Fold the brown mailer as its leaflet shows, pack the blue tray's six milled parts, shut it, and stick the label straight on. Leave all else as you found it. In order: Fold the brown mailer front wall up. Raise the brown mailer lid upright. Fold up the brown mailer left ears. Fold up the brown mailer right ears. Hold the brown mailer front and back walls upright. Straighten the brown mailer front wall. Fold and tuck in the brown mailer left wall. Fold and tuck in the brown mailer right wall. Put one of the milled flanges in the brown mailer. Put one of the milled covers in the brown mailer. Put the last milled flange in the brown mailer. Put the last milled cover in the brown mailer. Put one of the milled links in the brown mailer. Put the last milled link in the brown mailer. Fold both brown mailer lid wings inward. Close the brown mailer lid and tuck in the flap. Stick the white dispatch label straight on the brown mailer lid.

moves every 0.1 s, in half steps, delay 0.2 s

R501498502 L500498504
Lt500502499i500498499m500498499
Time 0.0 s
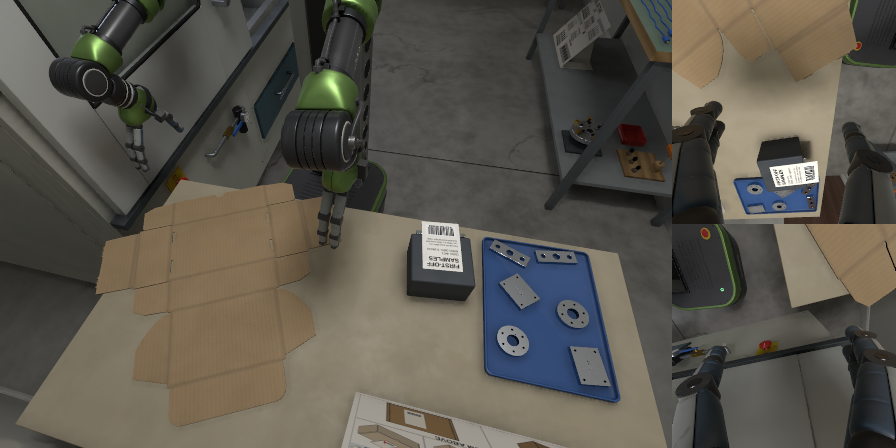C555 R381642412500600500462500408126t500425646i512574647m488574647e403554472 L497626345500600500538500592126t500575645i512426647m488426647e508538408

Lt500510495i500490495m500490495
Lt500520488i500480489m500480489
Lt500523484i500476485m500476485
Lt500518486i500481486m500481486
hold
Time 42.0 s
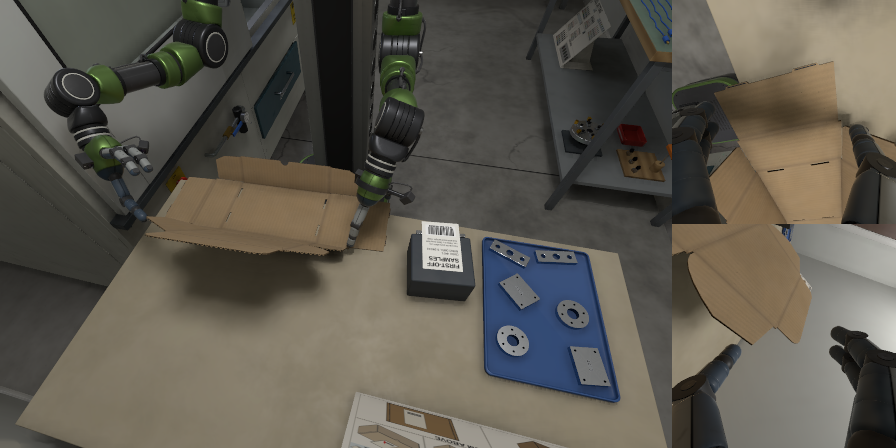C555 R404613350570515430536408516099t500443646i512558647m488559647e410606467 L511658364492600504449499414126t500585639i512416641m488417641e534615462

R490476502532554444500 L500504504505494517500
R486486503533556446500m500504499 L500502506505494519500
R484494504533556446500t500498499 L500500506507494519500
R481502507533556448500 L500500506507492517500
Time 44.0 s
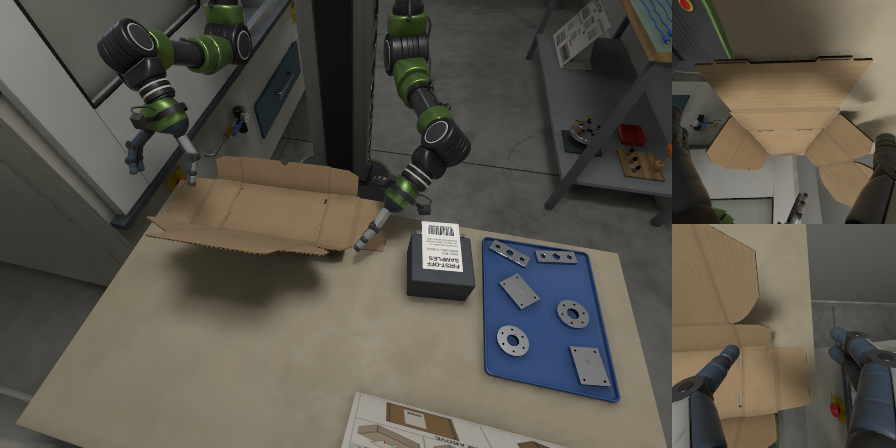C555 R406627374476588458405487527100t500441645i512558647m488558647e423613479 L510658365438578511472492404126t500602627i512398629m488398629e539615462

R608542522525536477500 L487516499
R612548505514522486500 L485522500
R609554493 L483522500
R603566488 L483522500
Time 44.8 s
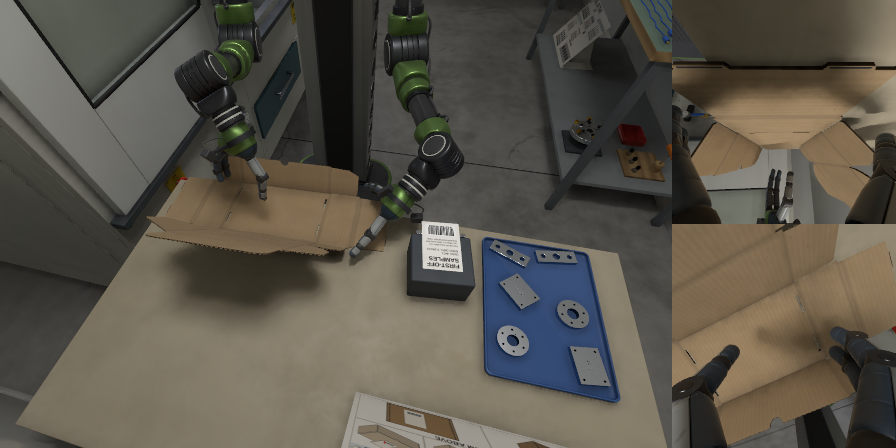C555 R443647378486598484415497553100t500441645i512558647m488558647e431613481 L505664365433573511476492403126t500602627i512398629m488398629e538615462

R508572503 L484508504
R501542504 L477504507
R499518503 L468498511
L471488507
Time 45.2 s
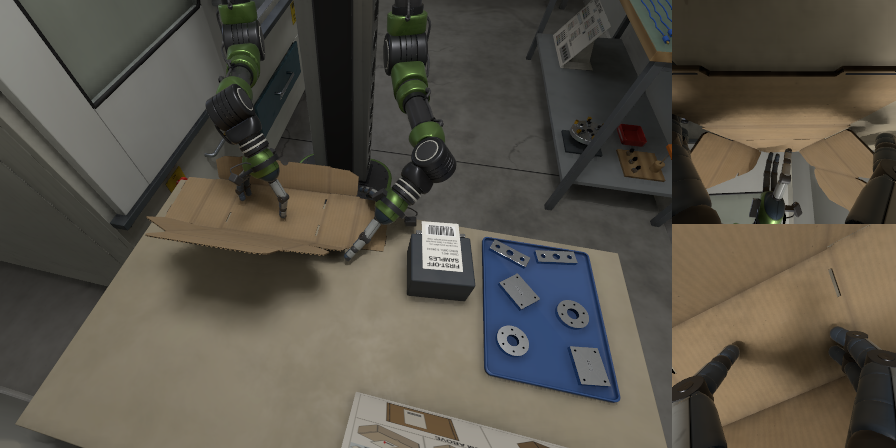C555 R447662378486598483415497552100t500441645i512558647m488558647e431614483 L502667365433573511476492403126t500602627i512398629m488398629e538615462

L478478504t500501499
L482468503
Rm500498501 L483466505
Rt500498501 L486474503t500502499m500501501
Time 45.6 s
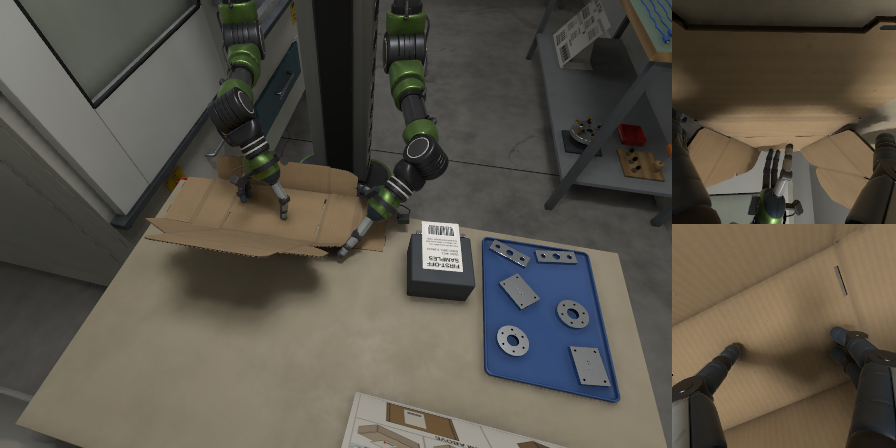C555 R448662378486597482415498552099t500442645i512558647m488560646e431614483 L499665366433573510476491403126t500602627i512398629m488397628e537615463

Rt500498501m500497501 Lm500502501
Rt500498501 Lt500501499
Rt500498500
Rm500497501
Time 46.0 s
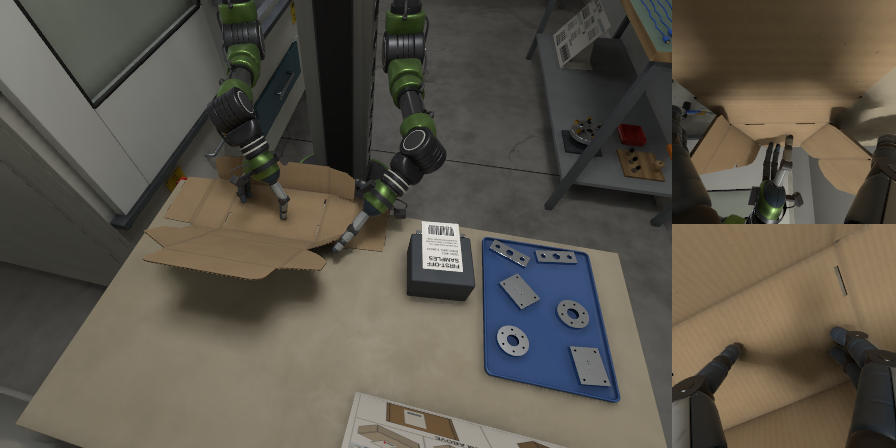C555 R447662378487597482415498552100t500442646i512558647m488559646e431614483 L496661367433573510476491403126t500604626i512398629m488397628e537615464

Rt500497500 Lt500495504i500505503
L495490498499504503500t500486510i500513508
Rt500497500 L492482497497506508500i500513508
Rm500497502 L490478495497508510500t500489508i500512508
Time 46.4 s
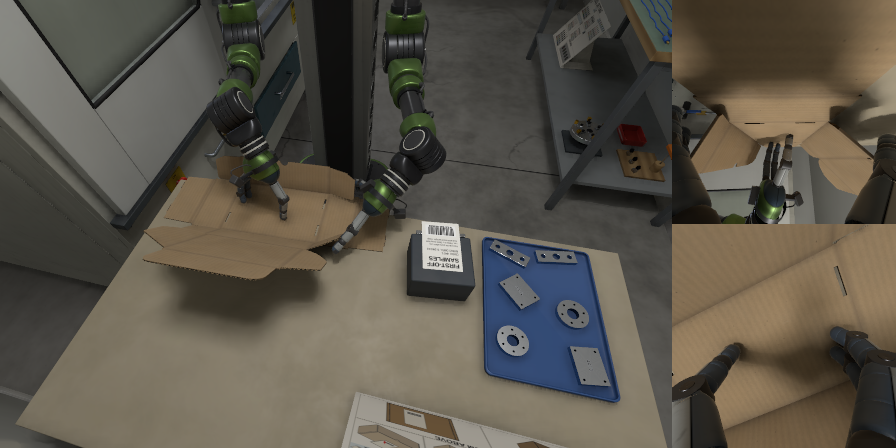C555 R447662378487598482415498552100t500441646i512558647m488559646e431614483 L496661367433573511476491403126t500602628i512401631m488400630e537615464

L490478495497508510500t500492506
Rt500497499 L487478494497508508500t500493505i500506504
Rm500497501 L483478496497508508500t500493505i500506504
Rt500501500i500498500 L475480501t500494503i500504502m500504503
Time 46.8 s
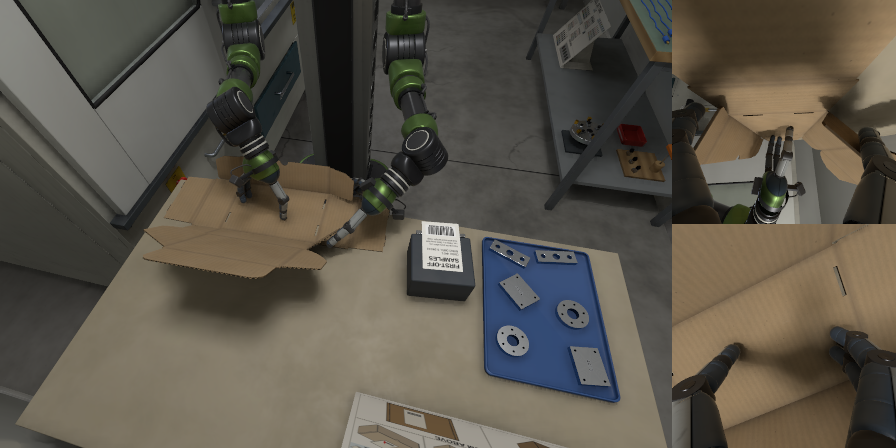C555 R447662378486598482415498552100t500441646i512558647m488558647e431614482 L495657366429569513472488405126t500587638i512415640m488400630e537615461

Rt500506501i500495501m500494501 L464482506
Rt500508501i500494501m500493501 L441488513t500493502i500505502m500508505
Rt500505501i500497500m500494501 L420496516t500495502
Rt500503501i500500499m500495501 L411508520
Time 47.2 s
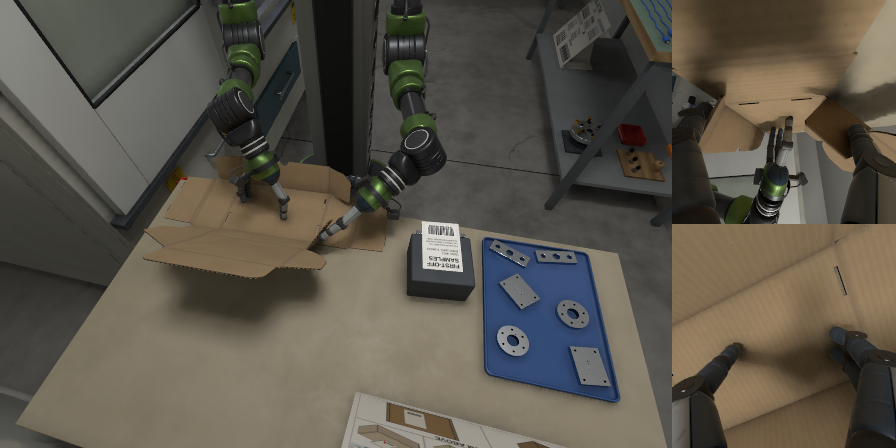C555 R448662378486597482415497552098t500442646i512555647m488559647e432614482 L490654366427567514469486406126t500580642i512419642m488402632e536615461

Rt500502500i500502499 L415518518t500493504i500507504m500508505
Rt500501500i500503499m500496500 L427520516t500498502i500503502m500510506
Rt500499500i500503500 L443518514t500498501i500502501m500511507
L467510509t500499500i500502500m500509505
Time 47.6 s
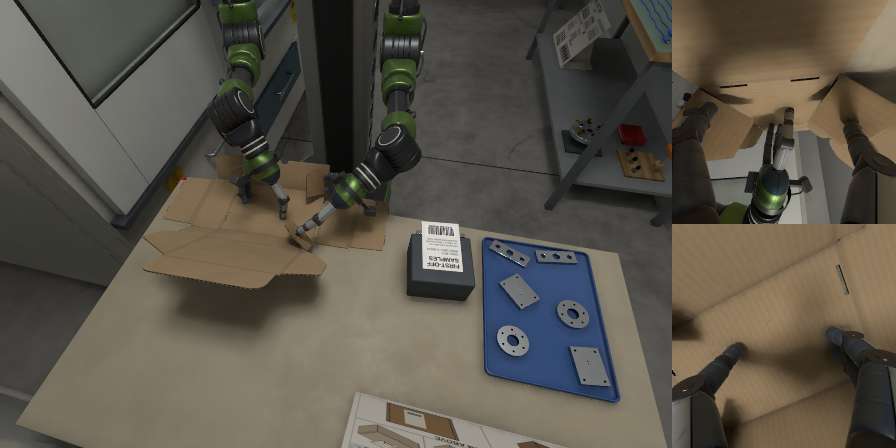C555 R448662378487597482415498552096t500444645i512554647m488560646e431614482 L476655369428567515468486406126t500574645i512425645m488408635e534615463

Rm500497501 L491502504i500501500
Ri500501500m500498501 L535488495t500502499i500498499m500502501
Rt500499500 L574478486t500504498i500497499
L606482480t500505498i500496499m500498499
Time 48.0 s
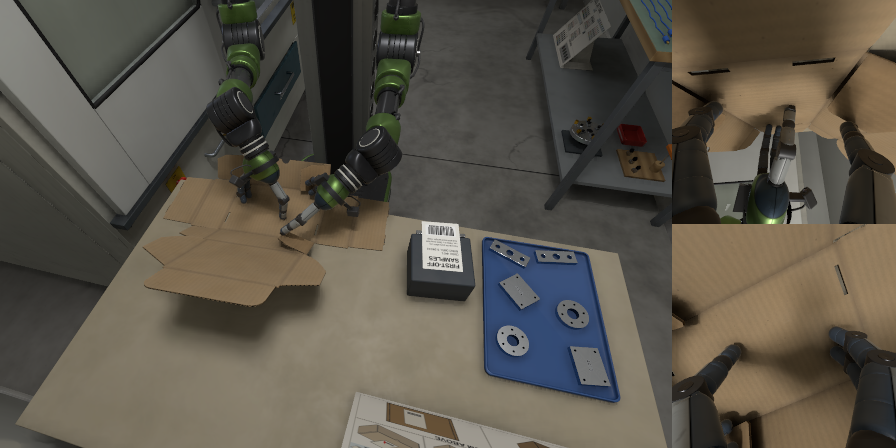C555 R447662378487598482415498552098t500443645i512557647m488559646e431614483 L470656370428567514469486406126t500573646i512427646m488418641e534615463

L612494477t500504498i500497499m500498499
L580502486t500503499i500498499m500498499
Lt500504498i500497498m500503502
L510500498m500503503
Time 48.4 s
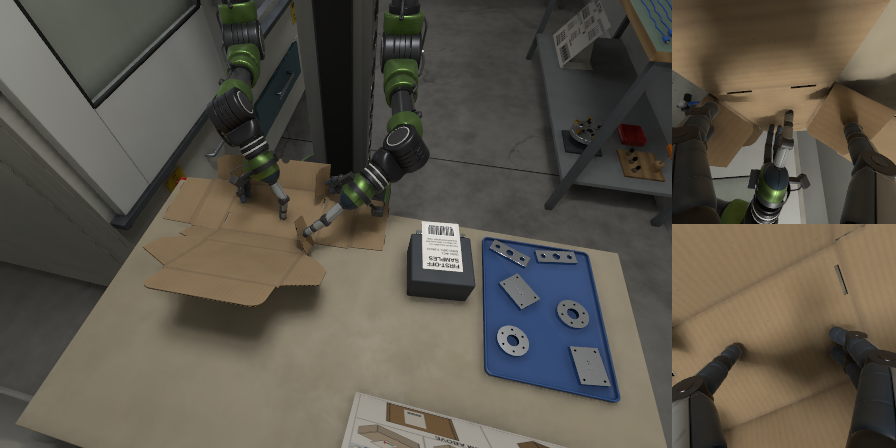C555 R447662378487597482415498552098t500443645i512557647m488559646e431614483 L486654367427567514469486406126t500577644i512423645m488417640e536615462

Li500498499
hold
hold
hold
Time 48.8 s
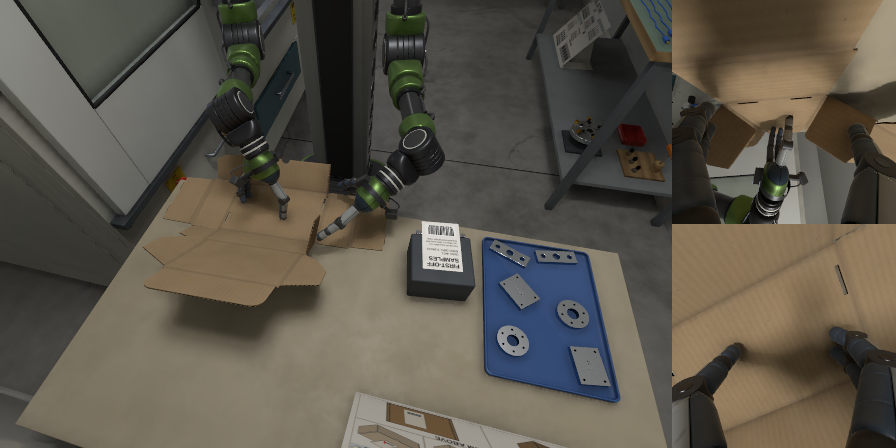C555 R447662378487597482415498552098t500443645i512557647m488559646e431614483 L491654366427567514469486406126t500581642i512420643m488419642e536615461

hold
L497500499
hold
hold
hold
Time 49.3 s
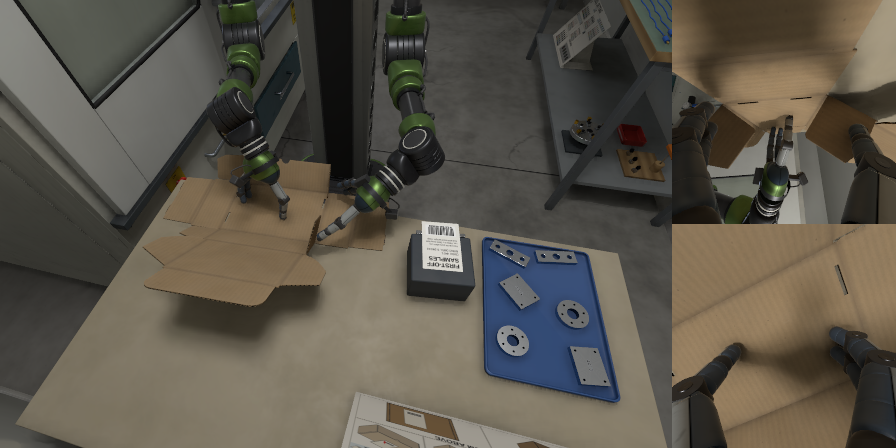C555 R447662378487597482415498552098t500443645i512557647m488559646e431614483 L491654366427567514469486406126t500581642i512420643m488419643e536615461

L525500531475504491500t500497502i500503502m500505503
L547502559449508479500t500489504i500511504m500513504
L553506576431510467500t500489503i500511503m500513503
L543510571426512460500t500490502i500509502m500510501
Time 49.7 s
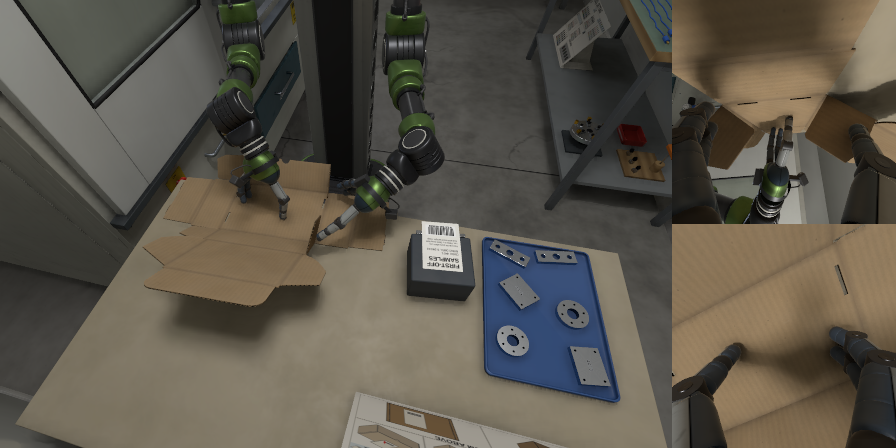C555 R447662378487598482415498552098t500443645i512557647m488559646e431614483 L492654366429569512468483407126t500581642i512420643m488420644e537615463

L537510561429512455500t500487500i500513501m500512500
L535508555432510452500t500488500i500513500m500512500
L537500550433508449500t500489500i500512500m500511500
L536490548434508447500t500489500i500511500m500512500
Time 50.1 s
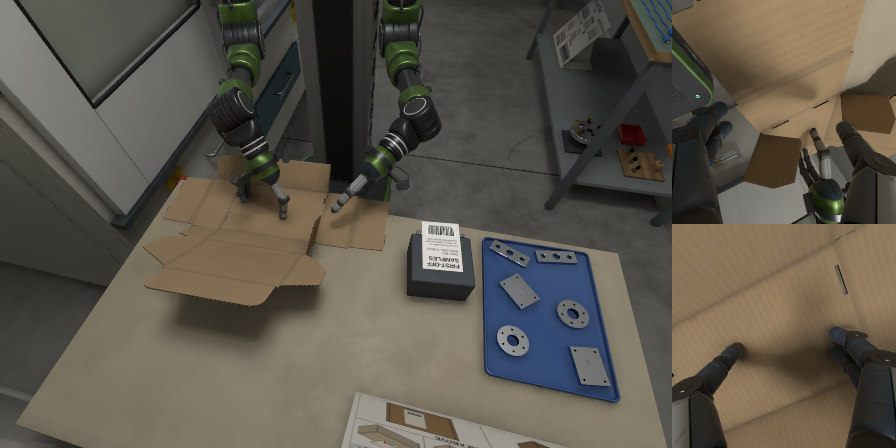C555 R447662378486597482415498552098t500443645i512557647m488559646e431614482 L502656379449583478452451427108t500563646i512437647m488439647e536615493

L537480545435508444500t500488500i500512500m500512500
L537474545435506444500t500489500i500512500m500512500
L539472545436504441500t500489500i500512500m500512500
L537476544438504441500t500488500i500512500m500512500
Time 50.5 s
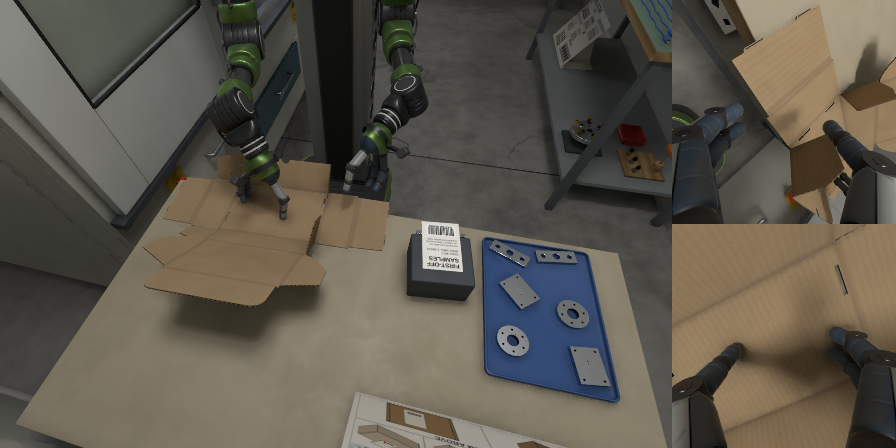C555 R447662378486597482415498552098t500443645i512557647m488559646e431614482 L509654387474580445432445452079t500549646i512452647m488453647e537610514

L531498540445502442500t500488500i500512500m500511500
L525524537455502447500t500495500i500505500m500505500
L525560535467500449500t500495500i500505500m500504500
L524584527477498453500t500496499m500503499
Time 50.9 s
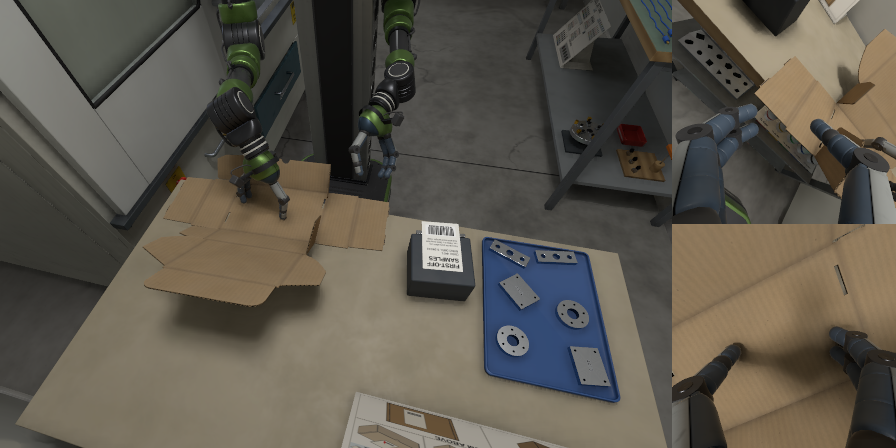C555 R447662378486597482415498552098t500442645i512557647m488559646e431614482 L515651393495562422415456470054t500537646i512464647m488466647e541604526

L515598500487496467500t500487497i500509498m500510498
L505592470495498481500t500496499i500503499m500503499
L499562466t500502501i500500501m500499501
L498530479i500497501m500496501
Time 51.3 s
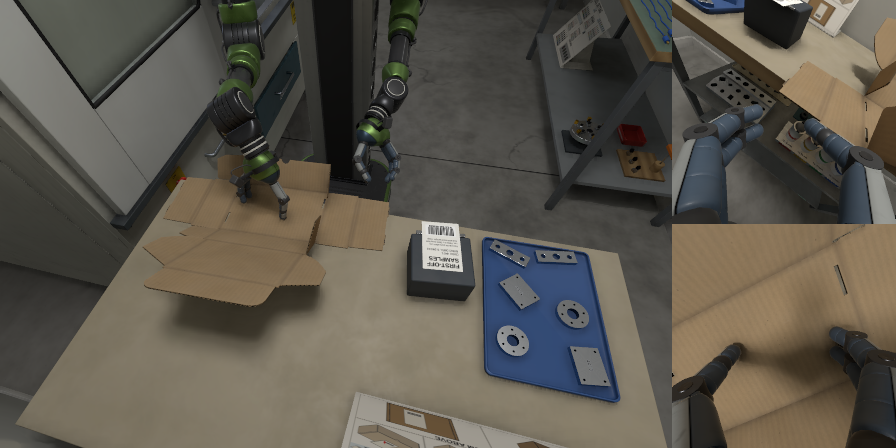C555 R447662378486597482415498552098t500442645i512557647m488559646e431614482 L520666397512546412406477476037t500527644i512472646m488473646e547605523

L498508494500500500500
hold
hold
hold
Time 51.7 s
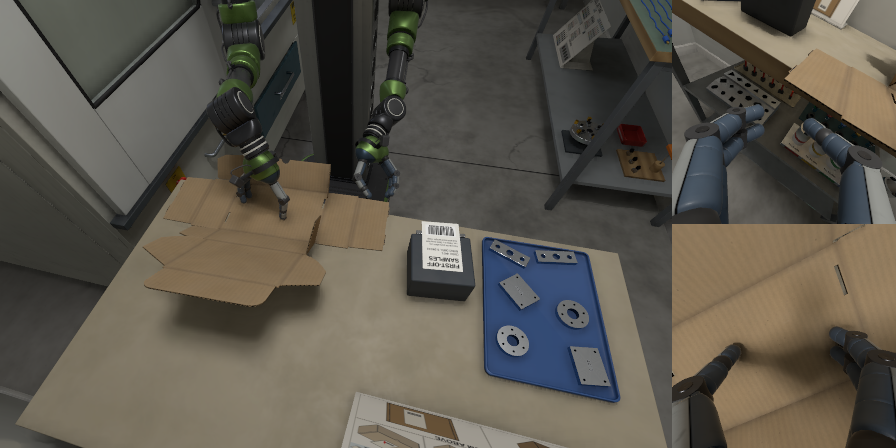C555 R447662378486597482415498552098t500442645i512557647m488559646e431614482 L520671393513546412405479475043t500531646i512470647m488470646e546607520

L496500484
L493500471
L492500458
L492494458
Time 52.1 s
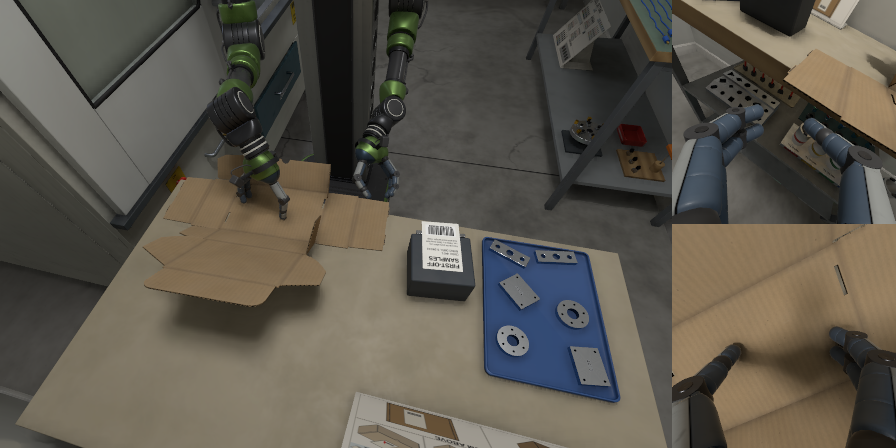C555 R447662378486597482415498552098t500442645i512557647m488559646e431614482 L519671392513546412405479476044t500531646i512470647m488470646e545607519

L495470470498500507500
L494442485497500514500
L489424494497500525500
L484418498497502531500t500501500
